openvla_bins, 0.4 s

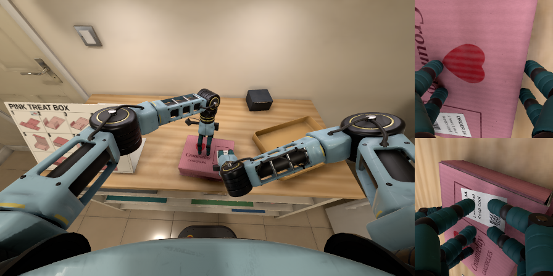R 70 94 589, -1 -4 100, 2 100 4, 13, tips 19 -17 131, 19 12 129, -19 11 130, -19 -17 131. L -6 28 669, -4 75 66, 17 -64 75, 88, tips 19 51 131, 19 -53 131, -19 -53 131, -19 51 131. Base. Head 0 54. Camera 617, 0 -58 -81

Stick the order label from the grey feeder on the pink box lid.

128 129 127 128 128 128 39 128 128 128 128 130 128 128 130 128 128 128 128 128 128 128 128 128 128 166 127 129 128 128 128 128 128 128 128 128 129 127 128 128 128 128 128
